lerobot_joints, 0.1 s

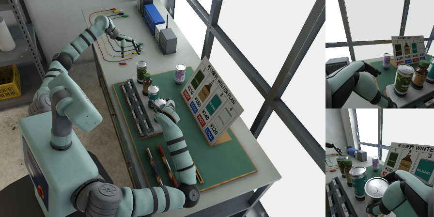R joints 74 39 -36 113 79 -84 107, 544 35 154, -10 68 -73, 99 13 -1, 51, tips 11 6 104, 17 70 105, 3 71 105. L joints 66 73 -20 57 148 -99 28, 618 393 173, -19 -68 -71, -96 26 1, 75, tips 12 5 104, 17 -80 107, 3 -83 105. Torso joints 132. Base. Camera 54 -563 1089, 41 48 -78, 80 -60 4
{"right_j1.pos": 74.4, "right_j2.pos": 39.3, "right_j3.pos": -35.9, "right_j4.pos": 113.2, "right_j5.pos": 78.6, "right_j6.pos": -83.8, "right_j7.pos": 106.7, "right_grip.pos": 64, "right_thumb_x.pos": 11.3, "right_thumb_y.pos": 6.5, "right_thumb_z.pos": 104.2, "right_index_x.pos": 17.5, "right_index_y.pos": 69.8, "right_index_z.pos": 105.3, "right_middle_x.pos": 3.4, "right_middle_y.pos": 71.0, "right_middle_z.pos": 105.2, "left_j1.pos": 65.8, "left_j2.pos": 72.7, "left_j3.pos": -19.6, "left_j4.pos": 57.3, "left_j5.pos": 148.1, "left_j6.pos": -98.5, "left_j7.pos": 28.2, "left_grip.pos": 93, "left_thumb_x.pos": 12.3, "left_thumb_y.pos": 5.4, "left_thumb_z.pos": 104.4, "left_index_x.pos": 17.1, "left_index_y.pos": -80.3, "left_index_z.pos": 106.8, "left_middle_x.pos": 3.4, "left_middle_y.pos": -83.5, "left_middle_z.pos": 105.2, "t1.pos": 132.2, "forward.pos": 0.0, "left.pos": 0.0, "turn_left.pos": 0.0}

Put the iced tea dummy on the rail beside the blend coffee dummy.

{"right_j1.pos": 74.1, "right_j2.pos": 39.3, "right_j3.pos": -36.0, "right_j4.pos": 113.5, "right_j5.pos": 78.3, "right_j6.pos": -83.7, "right_j7.pos": 106.6, "right_grip.pos": 45, "right_thumb_x.pos": 13.1, "right_thumb_y.pos": 22.5, "right_thumb_z.pos": 103.2, "right_index_x.pos": 17.0, "right_index_y.pos": 60.7, "right_index_z.pos": 104.6, "right_middle_x.pos": 3.7, "right_middle_y.pos": 64.8, "right_middle_z.pos": 104.4, "left_j1.pos": 65.8, "left_j2.pos": 72.7, "left_j3.pos": -19.6, "left_j4.pos": 57.4, "left_j5.pos": 148.1, "left_j6.pos": -98.5, "left_j7.pos": 28.2, "left_grip.pos": 93, "left_thumb_x.pos": 12.3, "left_thumb_y.pos": 5.4, "left_thumb_z.pos": 104.5, "left_index_x.pos": 17.4, "left_index_y.pos": -84.7, "left_index_z.pos": 105.5, "left_middle_x.pos": 3.4, "left_middle_y.pos": -83.7, "left_middle_z.pos": 105.2, "t1.pos": 132.2, "forward.pos": 0.0, "left.pos": 0.0, "turn_left.pos": 0.0}
